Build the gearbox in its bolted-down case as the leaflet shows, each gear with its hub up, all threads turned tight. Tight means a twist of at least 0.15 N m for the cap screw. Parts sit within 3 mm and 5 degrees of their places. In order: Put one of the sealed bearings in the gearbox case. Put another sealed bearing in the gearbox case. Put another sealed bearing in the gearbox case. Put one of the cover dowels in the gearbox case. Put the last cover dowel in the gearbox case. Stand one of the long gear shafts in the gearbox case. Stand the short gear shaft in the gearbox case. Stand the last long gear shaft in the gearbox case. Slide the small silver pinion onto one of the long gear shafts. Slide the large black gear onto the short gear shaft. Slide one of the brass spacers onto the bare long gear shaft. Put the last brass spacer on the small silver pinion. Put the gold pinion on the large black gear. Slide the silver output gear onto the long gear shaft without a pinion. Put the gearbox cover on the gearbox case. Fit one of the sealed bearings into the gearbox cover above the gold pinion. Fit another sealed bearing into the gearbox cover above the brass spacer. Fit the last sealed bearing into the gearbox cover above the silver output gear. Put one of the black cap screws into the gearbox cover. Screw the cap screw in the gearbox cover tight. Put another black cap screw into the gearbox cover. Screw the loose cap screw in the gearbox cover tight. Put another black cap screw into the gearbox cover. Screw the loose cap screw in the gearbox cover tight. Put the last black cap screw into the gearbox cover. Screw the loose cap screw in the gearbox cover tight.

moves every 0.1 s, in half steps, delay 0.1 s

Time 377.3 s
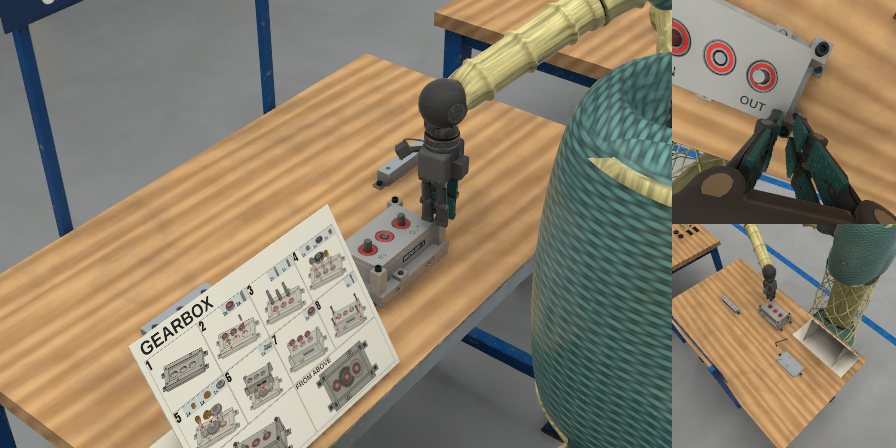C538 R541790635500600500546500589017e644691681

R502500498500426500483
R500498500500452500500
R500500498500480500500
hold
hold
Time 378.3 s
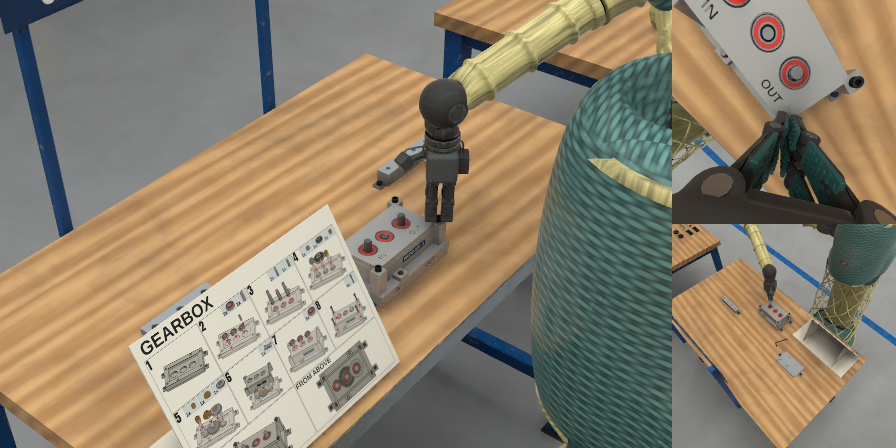C538 R541790635499600501511499599004e644691681

R500500502500598500500
R498500502500602500500
R498500502500602500500e502510498
R498500502500602500500
R500500502500602500500
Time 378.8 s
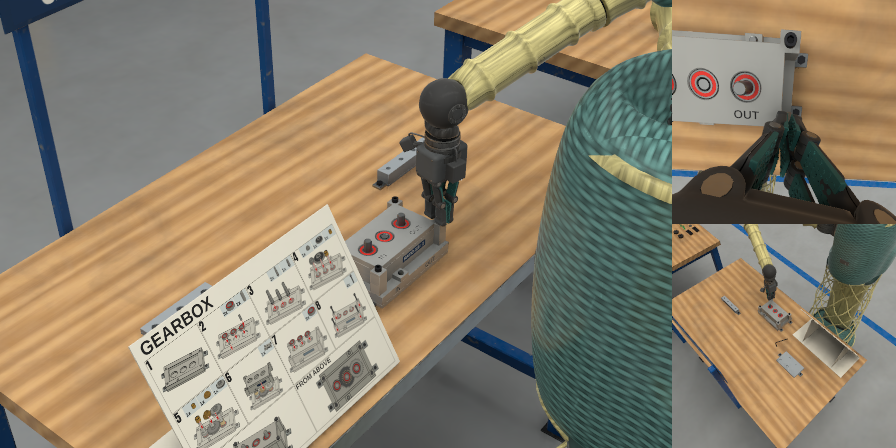C538 R541791635500600500589500545003e645693681

R500500502500600500500
R498500502500600500500e502508500
R498500502500602500500
R498500502500602500500
R500500502500602500500
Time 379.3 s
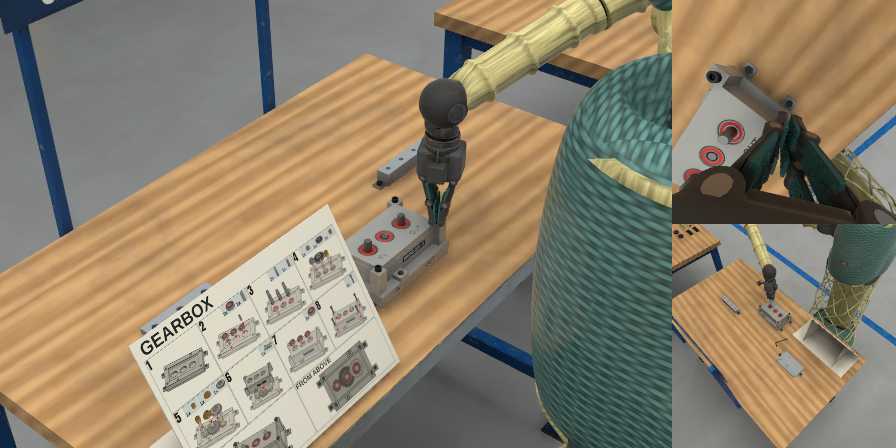C538 R541791635499600500593501463003e645694681

R500500502500602500500e502510498
R500500502500602498500
R500500502500602500500
R498500502502602500500
R498500502502602500500e500508500
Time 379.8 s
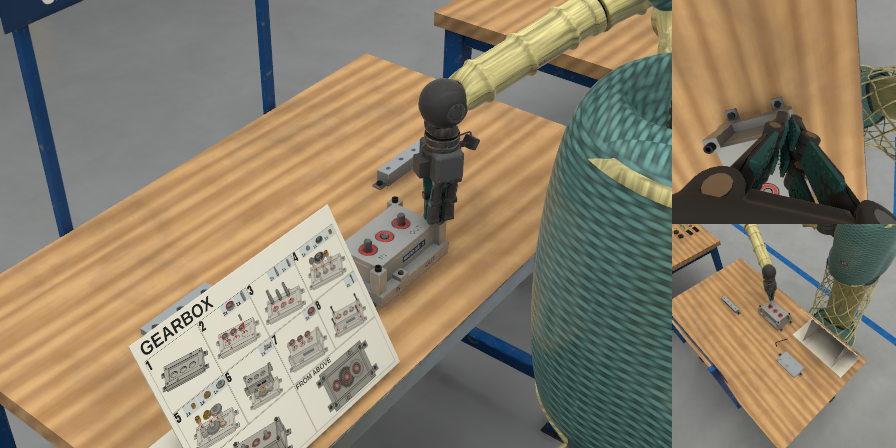C538 R541791635500600500524500403003e646695681

R498500502500602500500
R500500502500602500500
R500500502500600500500
R500500502502600500500
R498500502502602498500
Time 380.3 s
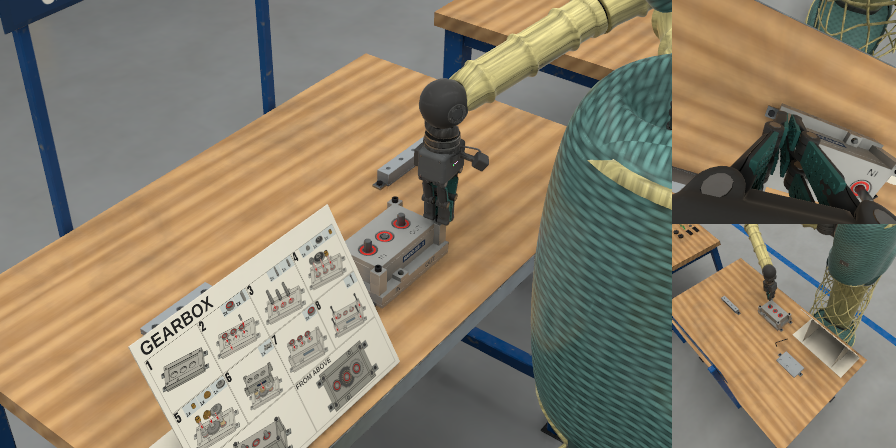C538 R541791635499600500436500423003e646696681

R498500502500602500500
R498500502500602500500
R500500502500602500500
R500500502500602500500
R500500502500592500500
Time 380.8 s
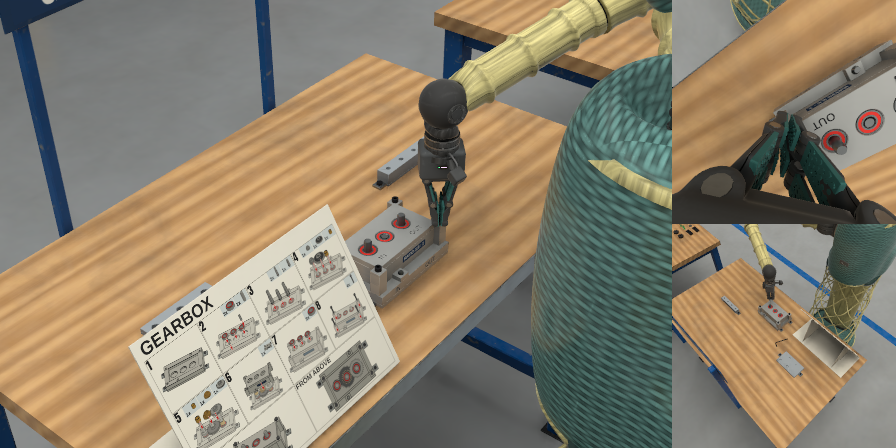C538 R541791635500600500401500516003e646696681

R498500502500576500511
R498500502500548500500
R498500502500520500500
R500500498
hold
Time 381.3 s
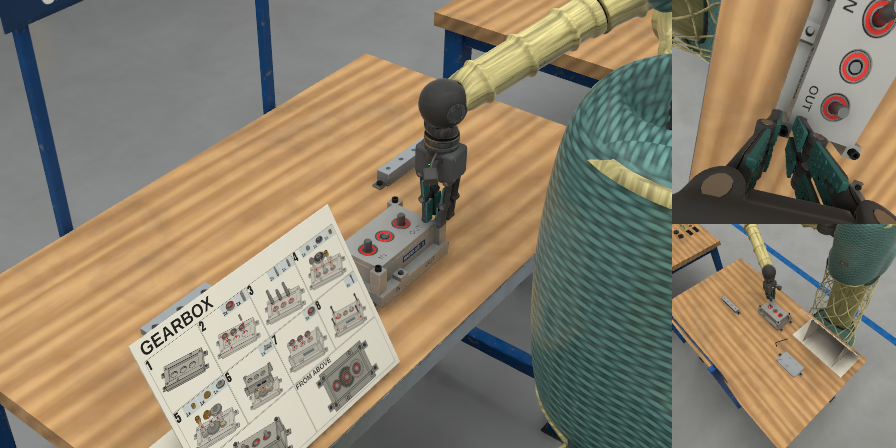C538 R541791636500600500420500560017e646696681

R500498498
hold
hold
R500500498502496500500
R500500498502476500500
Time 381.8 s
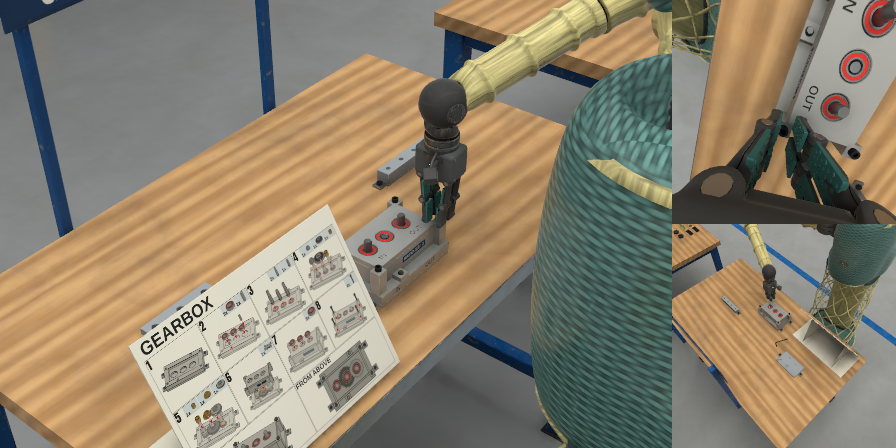C538 R541791635500600500419499559017e646696681

R500500498500450500500
R500498500500424500500
R498498500500408500500
R498500498500402500500
R500500498500400500500
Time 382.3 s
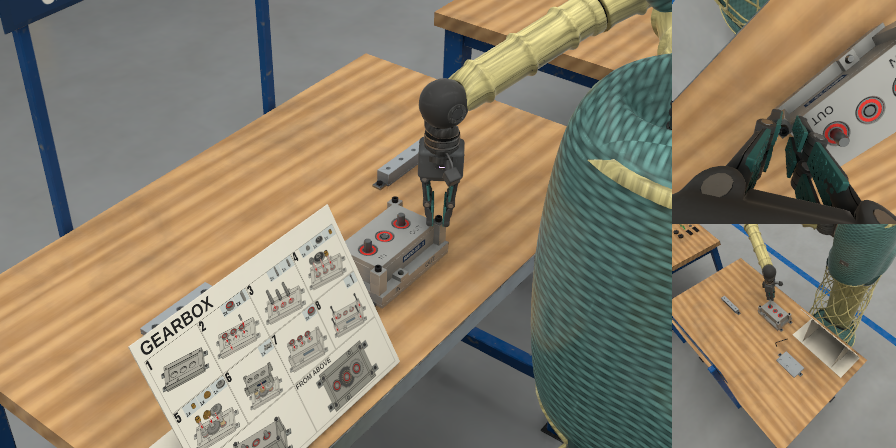C538 R541791635499600500400500492017e645694681

R500498500500400500500
R500498500500400500500
R500500498500400500500e506524501
R498500498500400500500
R502502500500398500500
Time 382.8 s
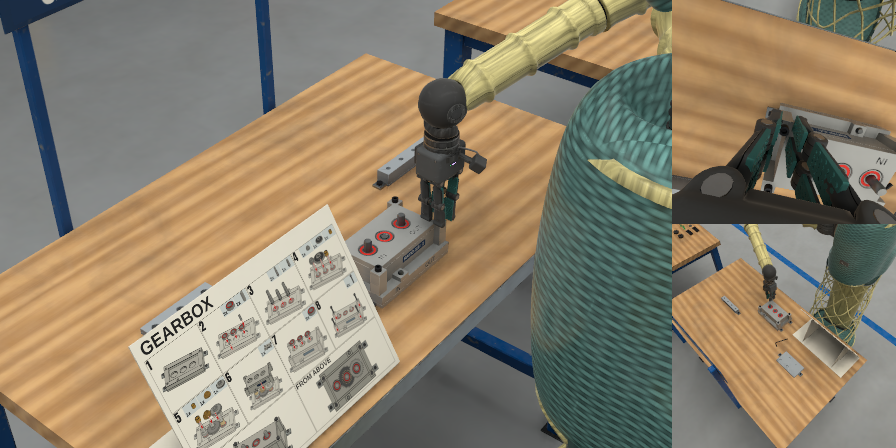C538 R541791635500600500447500415017e646696681

R500498500500398500500
R500498498500400500500e502500502
R498498498500400500500
R500500498500400500500
R500500500500400500500
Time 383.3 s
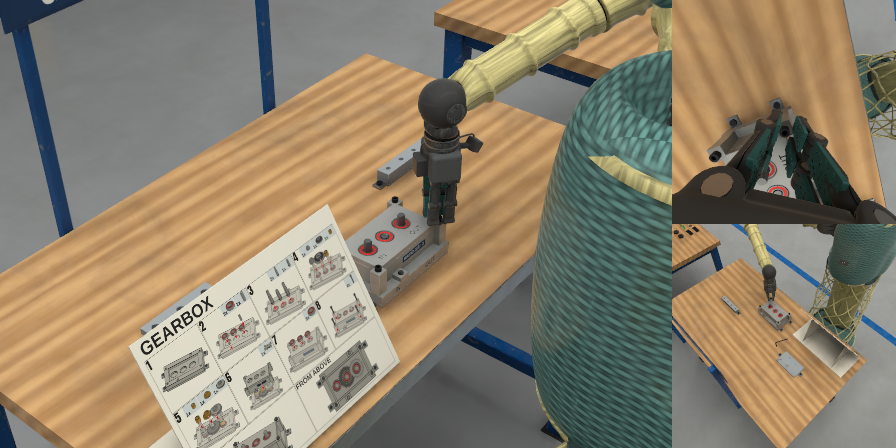C538 R541791635500600500538500408017e645695681

R498500500500400500500
R498498498500400500500e498502500
R500498498500398500500
R500498500500398500500
R500498500500400500500
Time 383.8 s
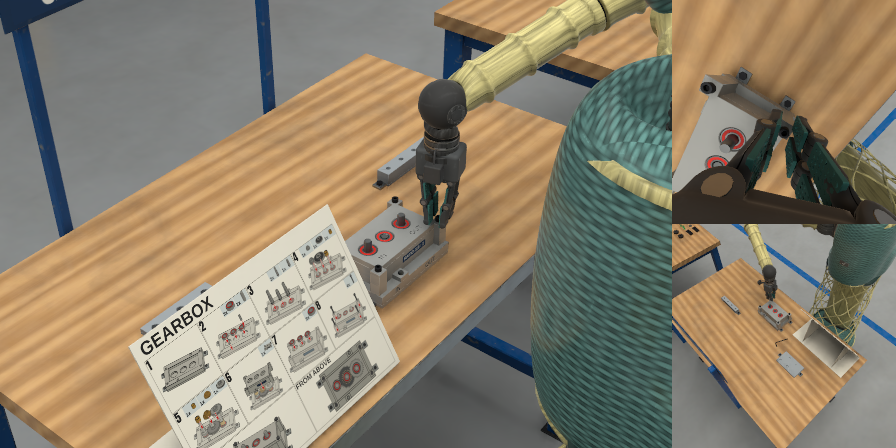C538 R541791635500600501595500468017e645694681

R500502498500400500500
R498500498500400500500
R500500498500400500500e498500500
R500498498500400500500
R500498500500400500500
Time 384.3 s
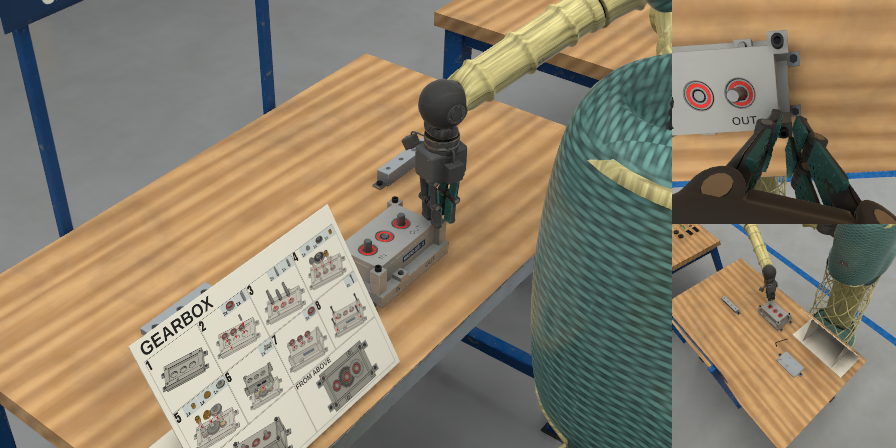C538 R541791635500600501576500565017e644692681

R498500500500400500500
R498500498500400500500e496500500
R500500498500410500500
R502498500500426500483
R500498500500452500500
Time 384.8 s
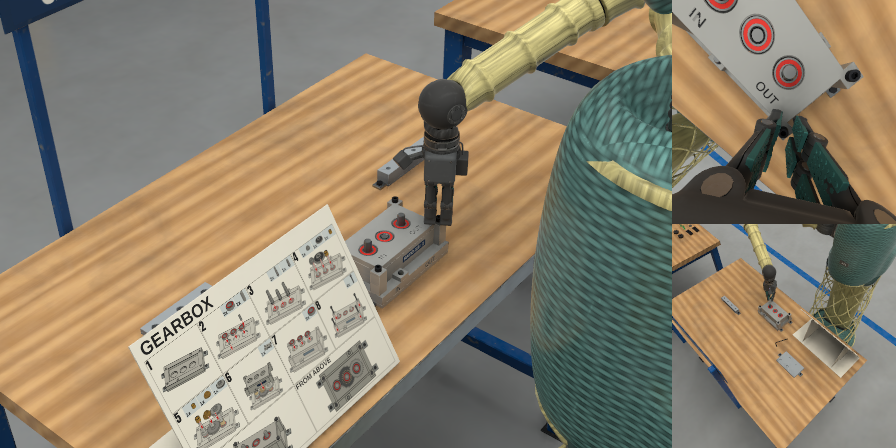C538 R541791635500600500507500600017e644691681

R498500498500480500500
hold
hold
hold
R500500502502526500500
